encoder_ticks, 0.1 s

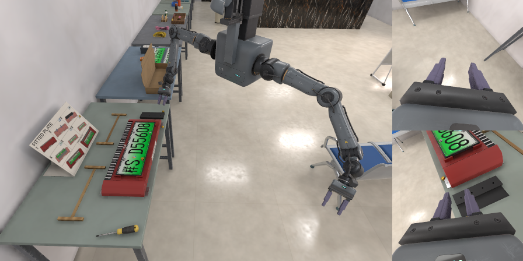R joints 24 98 -94 113 26 8 -115, 333 -448 111, 70 37 -62, 46 -89 0, 34. L joints -5 91 -62 51 34 30 -66, 354 845 178, 79 7 -61, 9 -100 0, 56. Torso joints 544. Base. Camera 1172 786 1100, -53 -54 -66, -71 70 1
2326,3159,982,3330,2342,2143,738,34,1993,3080,1339,2632,2434,2385,1302,56,544,0,0,2048

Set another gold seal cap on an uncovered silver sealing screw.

2287,3118,930,3242,2444,2208,741,34,1993,3081,1340,2632,2433,2385,1302,56,544,0,0,2048
